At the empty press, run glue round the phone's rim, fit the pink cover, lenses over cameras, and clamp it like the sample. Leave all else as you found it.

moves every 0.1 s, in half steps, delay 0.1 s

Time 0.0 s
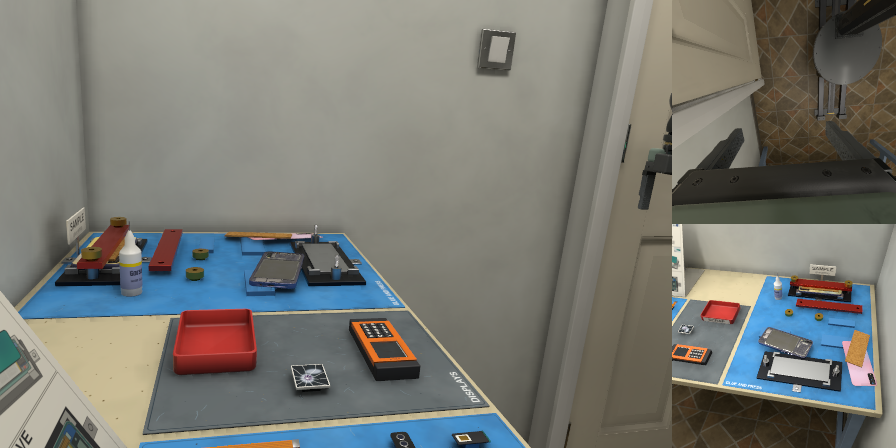C514 R675543497500600500522500402110e705430431

hold
B503500500
B511500500
B522500500
B533500500
B543499500
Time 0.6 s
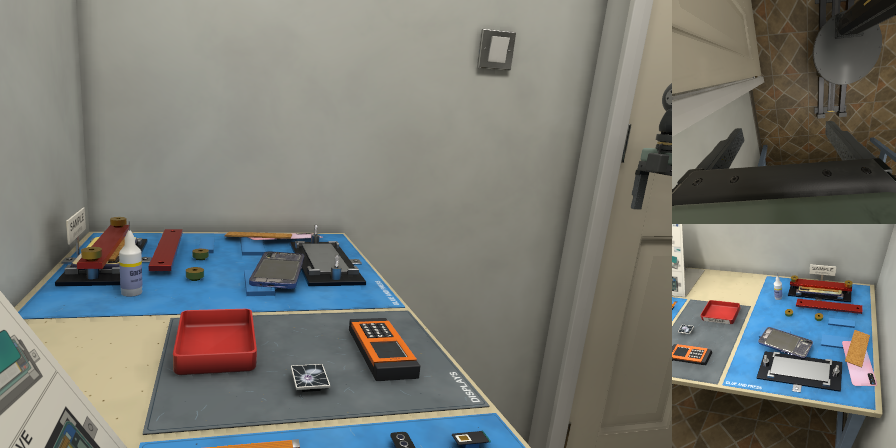C514 R667543495500600500522500403110e697430429

B551499500
B556500500
B561499500
B564499500
B564500500
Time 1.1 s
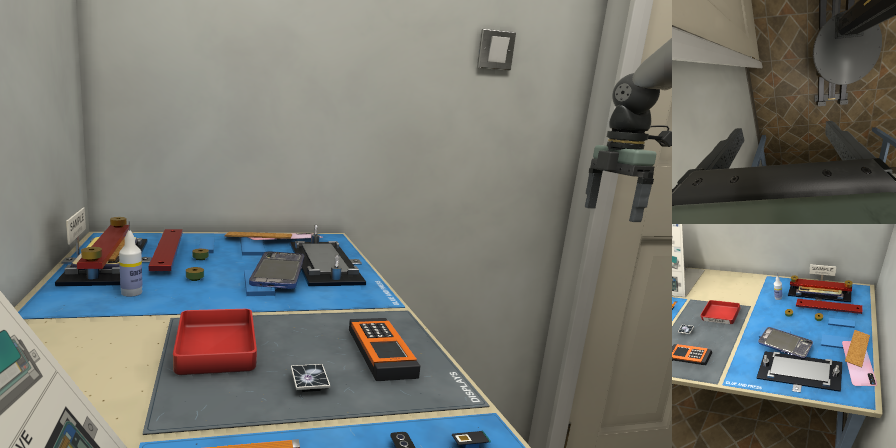C514 R639543490500600500522500403110e673430424

B562499500
B559499499
B555500499
B549500500
B540499500
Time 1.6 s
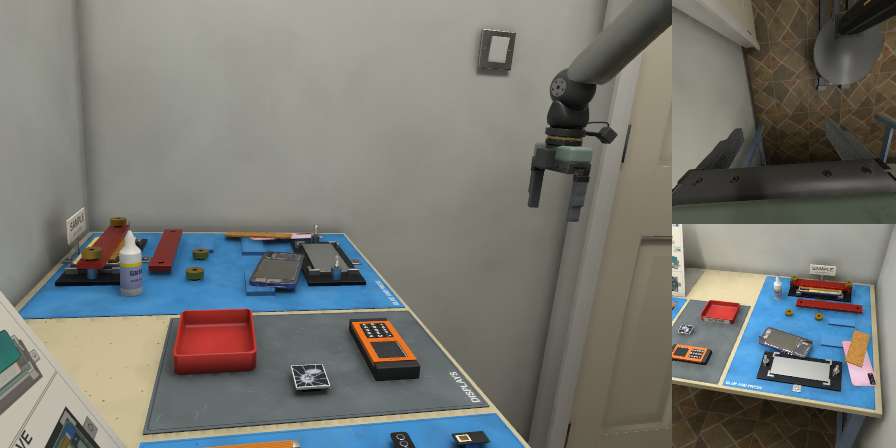C514 R604543482500600500522500402110e634430416

B530499500
B520500500
B510500500
hold
hold
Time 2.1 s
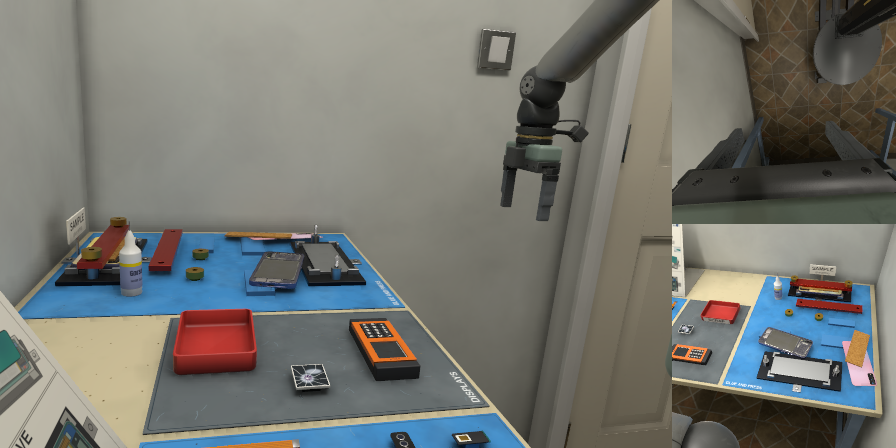C514 R594543480500600500522500402110e624430414

hold
hold
R478490500498498501500
R450478498499496503500
R425468498498494505500
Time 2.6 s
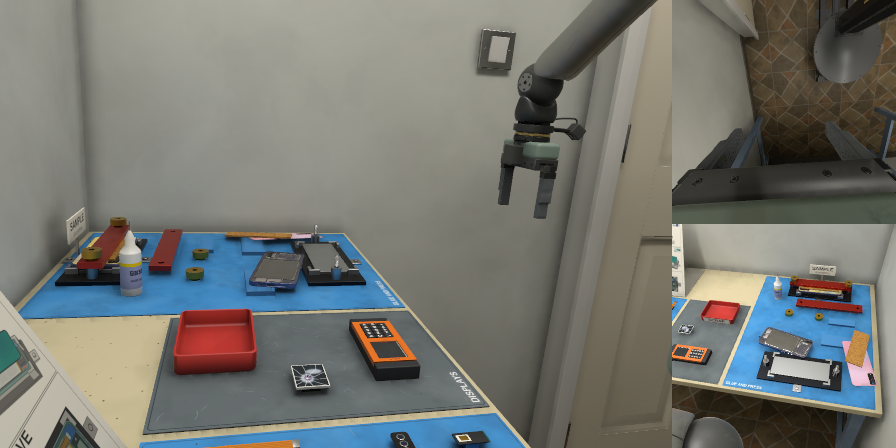C514 R591541480499600499523499403110e624430414

R407460498497494508500
R394458498496492509500
R388456496496490509500
R388456496496490509500
R389458498496490511500
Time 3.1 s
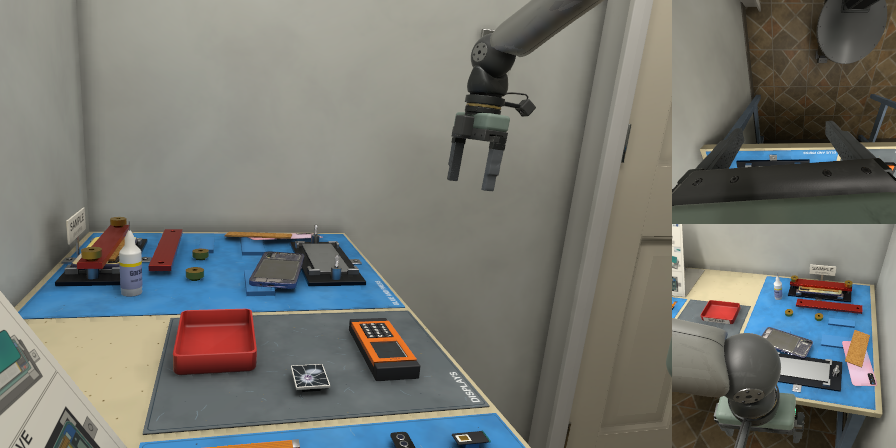C514 R560528479492600495532498405110e615433416

R389458498496490511500
R389458498496490511500
R388458496496490511500
R388460496496492511500
R389462498496492511500
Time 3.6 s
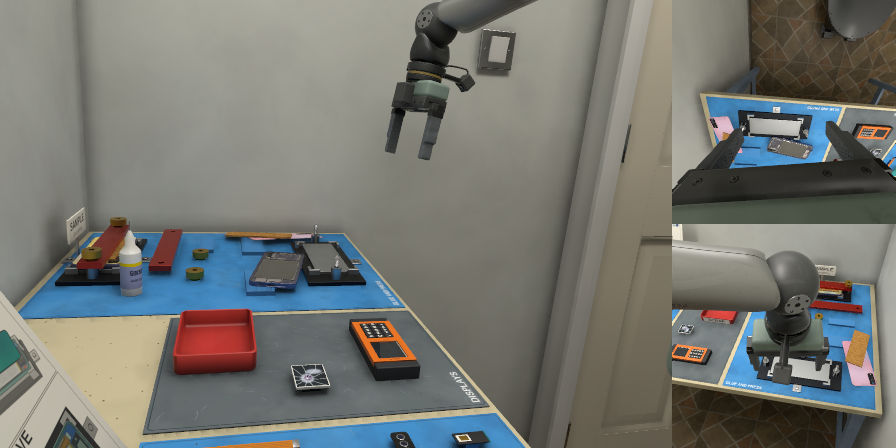C514 R532518478484598491540498408110e606439421

R391464497496490511500
R404470497498492510500
R419476499500494509500
R442484500
R462492499499498503500
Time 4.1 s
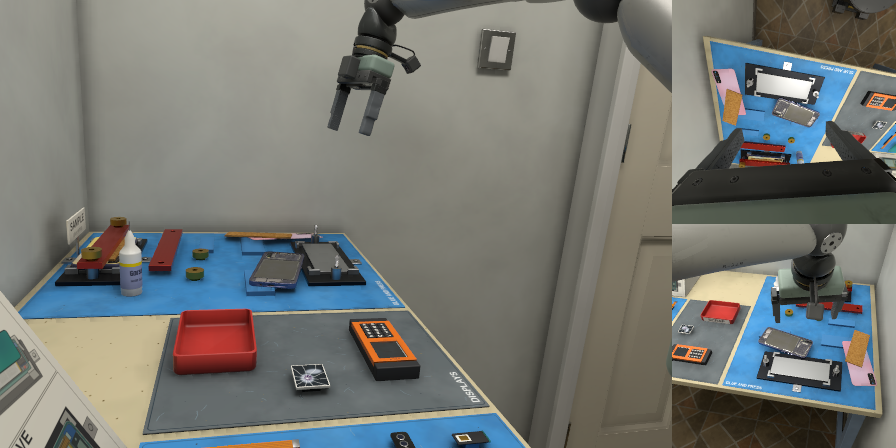C514 R504509477477596488546500411110e589454429

R482496500
R496500500
hold
hold
R493516495504494500500
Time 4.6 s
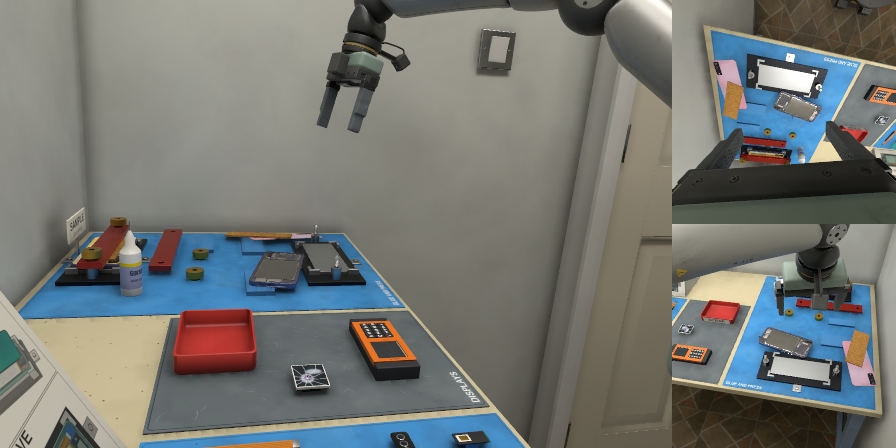C514 R502509477476596487547500412110e588457429

R484534486508484498478
R475556477514470497500
R469572473521460494500
R466578468524454490500
R463582467523450488500
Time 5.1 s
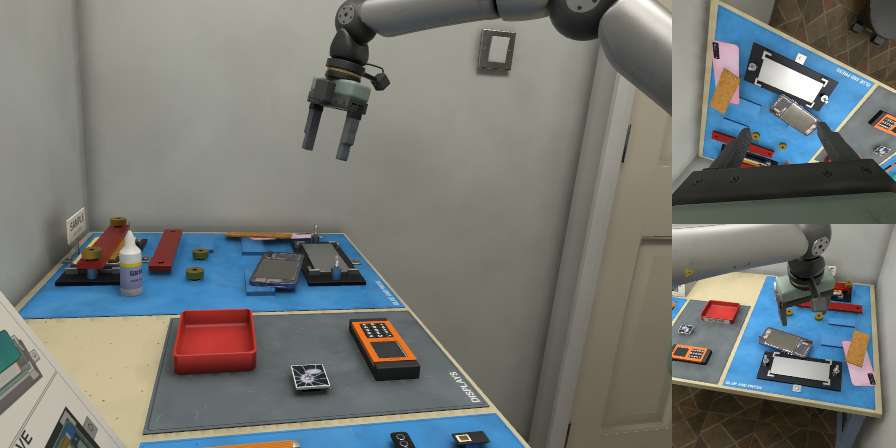C514 R495525471484599496572509431088e581460425

R466584468523448488500
R467584470522448487500
R467582470520450486500
R465582471517452485500
R471574474515456486500
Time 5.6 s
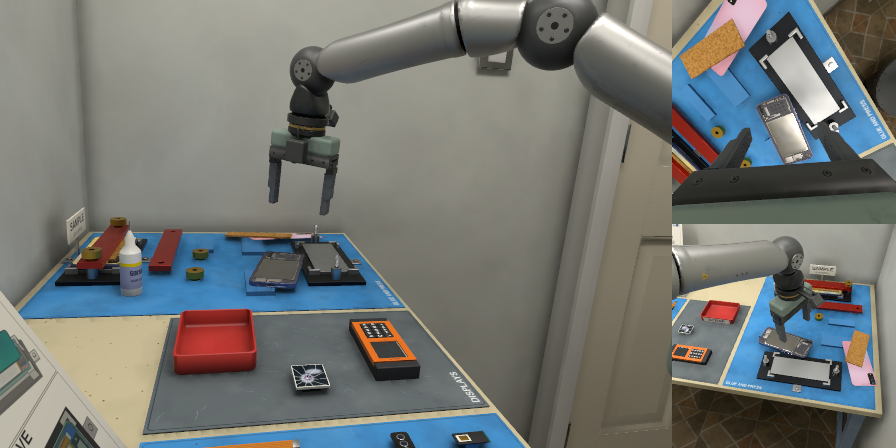C514 R486546463494599509595508471088e572470421

R476566479513462487500
R483550484509474491500
R488532490504486496500
R496514497
R499504498
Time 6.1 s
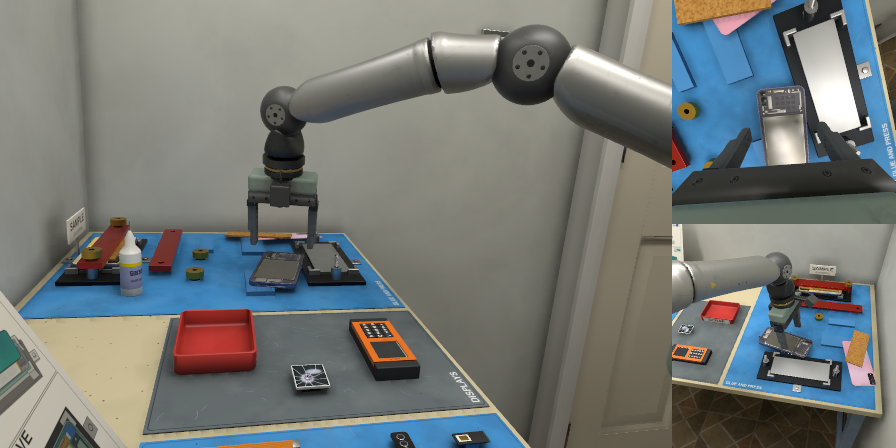C514 R481560458500599517600500497088e564482417

hold
hold
R499508498500500500506
R499516498
R497524499
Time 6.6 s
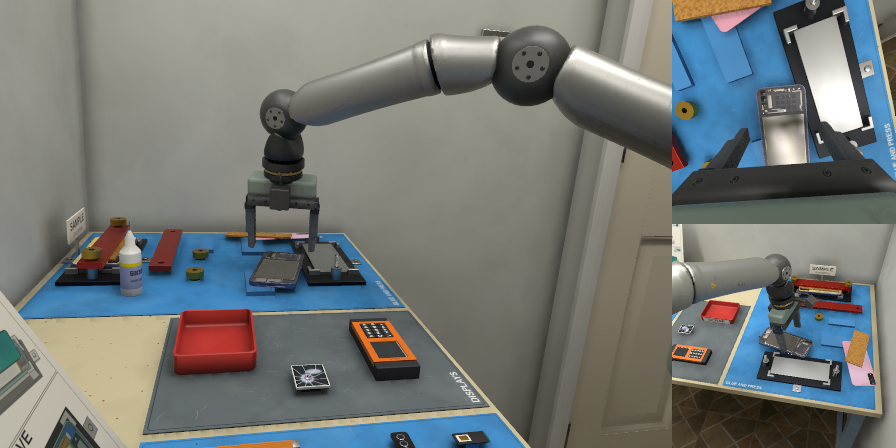C514 R481561458500599517600500497094e563482417

R497528499
R499526498
R500520500
R500514500
R500510500
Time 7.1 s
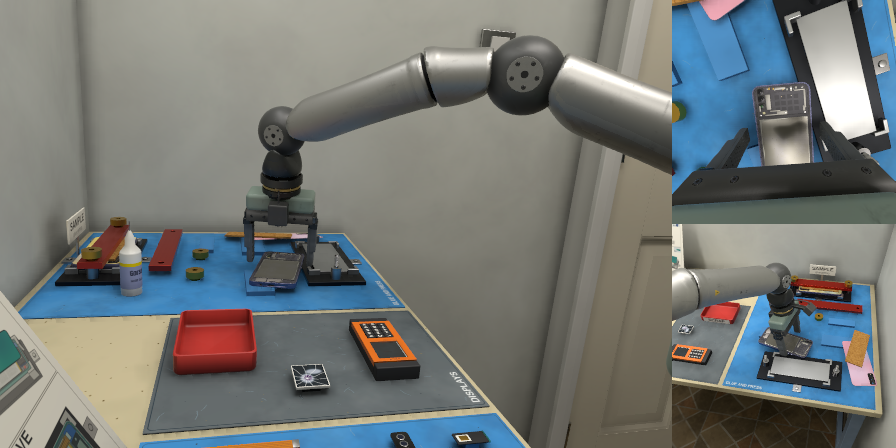C514 R481568458500599517600500497094e562485417

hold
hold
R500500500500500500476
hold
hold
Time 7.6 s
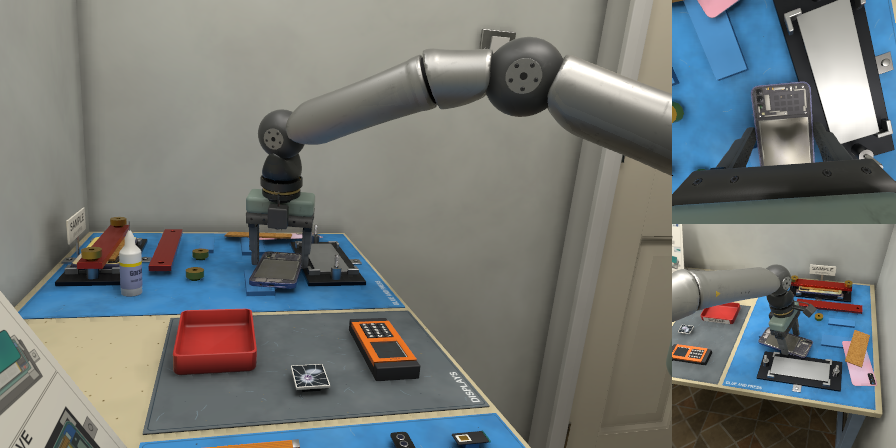C514 R481568458500599517600500497076e562485417

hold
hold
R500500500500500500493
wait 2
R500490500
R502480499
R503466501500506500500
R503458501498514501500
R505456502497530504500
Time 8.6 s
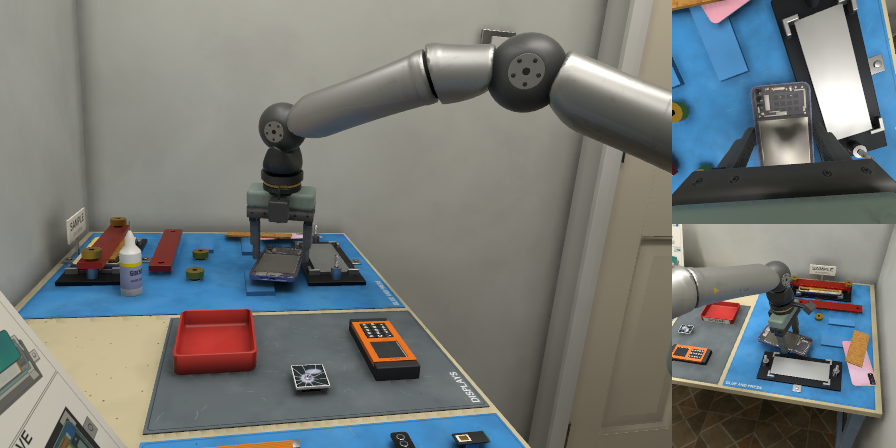C514 R481563458501599517600500494076e563483417

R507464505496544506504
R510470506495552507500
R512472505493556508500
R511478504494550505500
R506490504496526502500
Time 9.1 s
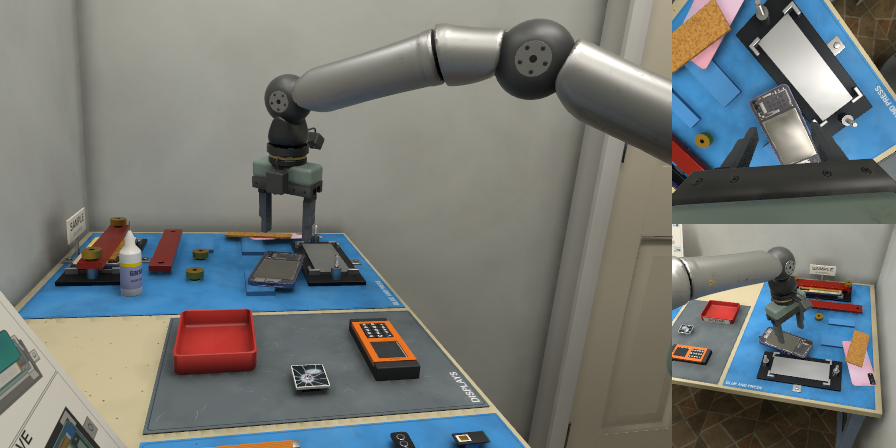C514 R484554459501599512587505451070e565479417

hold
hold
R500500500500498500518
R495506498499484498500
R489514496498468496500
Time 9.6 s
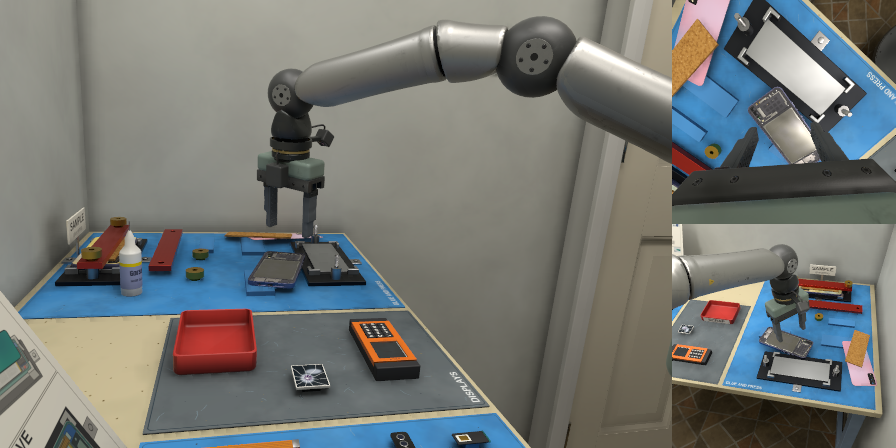C514 R484553459501599511584505447088e565479418

R487522497498452496500
R489526496498442496500
R492524497498448496500
R495522498498462496500
R497512499499480498500
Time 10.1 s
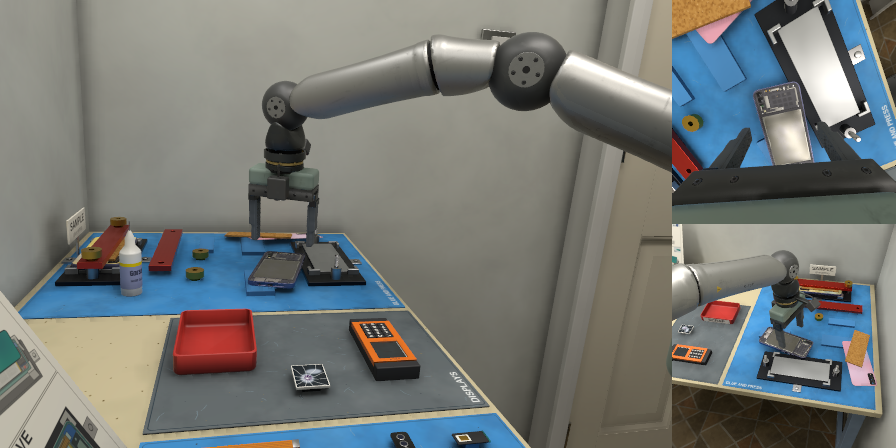C514 R481559458500600509599501489088e564485420

hold
hold
hold
R500508500
R500518500
R500526500
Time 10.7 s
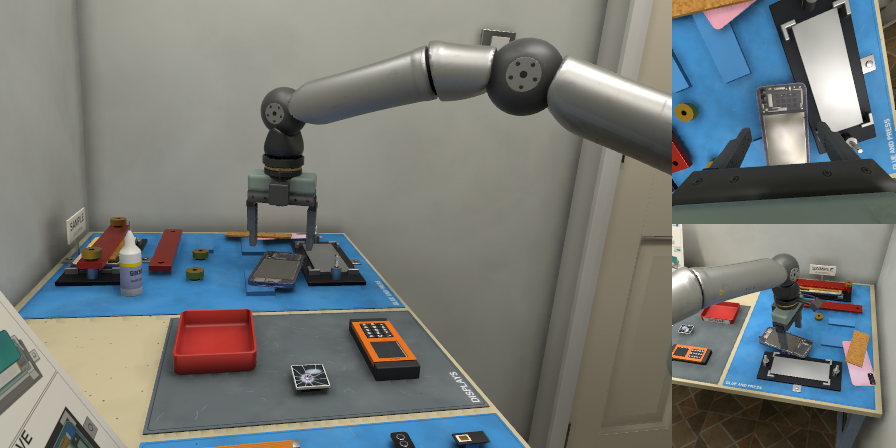C514 R481561458500600509600500494088e563486421

R499530498500498500500
R500528500
R500522500
R500514500
R500510500
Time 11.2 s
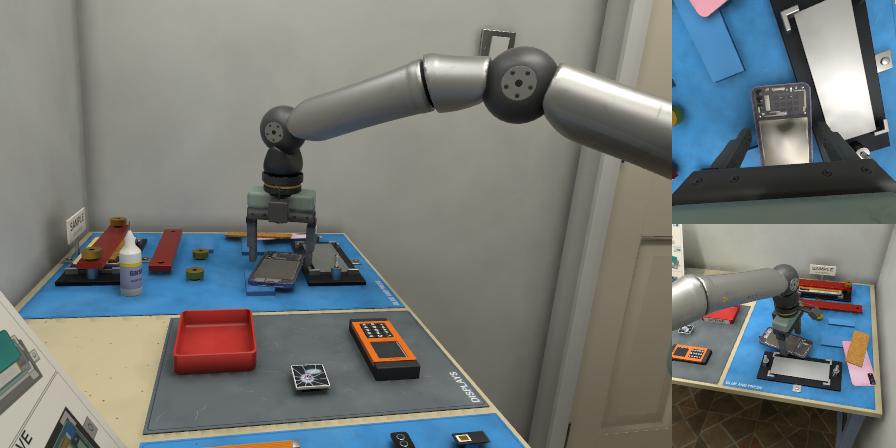C514 R481568458500600509600500495088e562488421

hold
hold
R500500500500500500482
hold
hold
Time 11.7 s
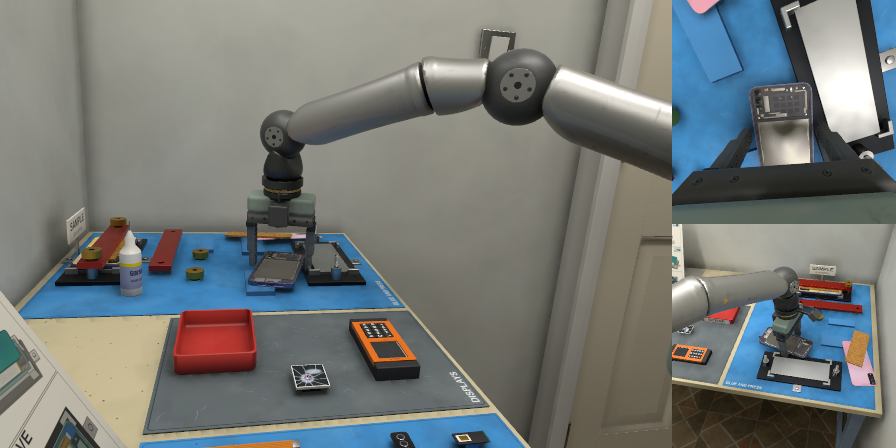C514 R481569458500600509600500495076e562488421

hold
R500500500500500500493
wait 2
R500490500
R500480500500502500500
R502466499498506501500
R503458501498514501500
R504456503498528501500
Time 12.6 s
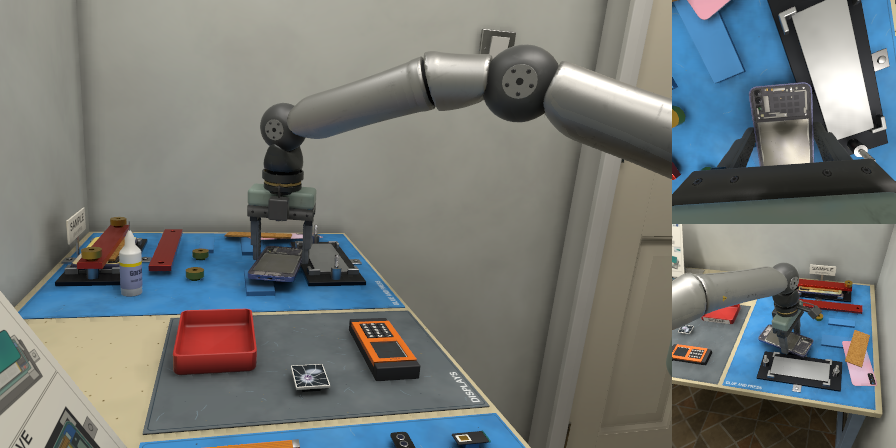C514 R481564458500600508600500492076e563485421

R506462504497542504500
R511466504497552504500
R512468505497558504500
R512474505496558502500
R514474506496558502500
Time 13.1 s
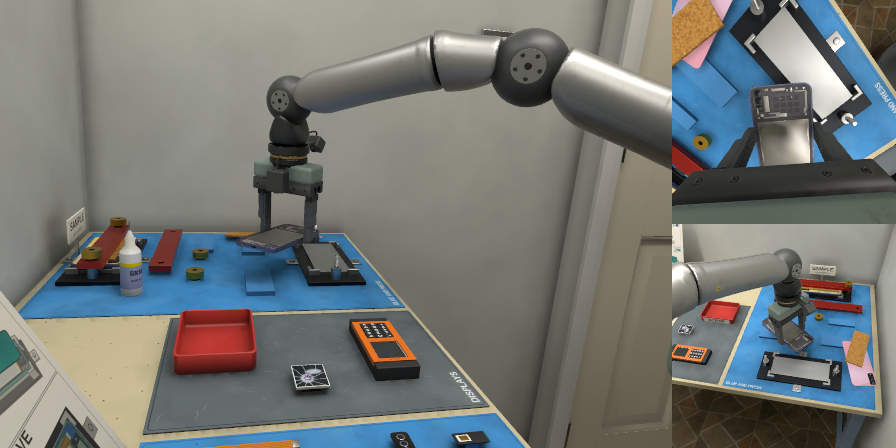C514 R483555459501600506588502453076e565482420

R517474507497558504500
R518478509496558502500
R519480511496558502500
R522482512498558501500
R523484511498558501500
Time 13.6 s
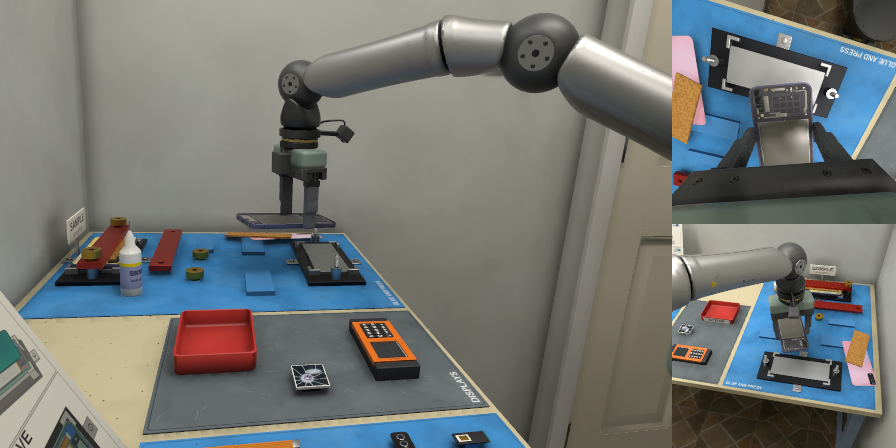C514 R488548462501600502544502410076e568475420

R523488511496558500500
R524496512496560500500
R525502514497560499500
R523508511497558499500
R521514510497558499500
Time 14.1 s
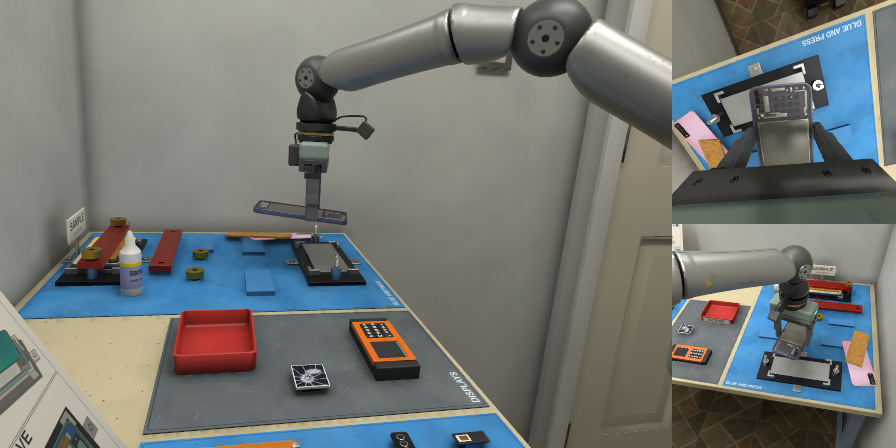C514 R495547465502600499487499401076e570471420

R518518509497558499500
R515522508497558499500
R513524507498558496500
R511526504498558496500
R508528503498558496500
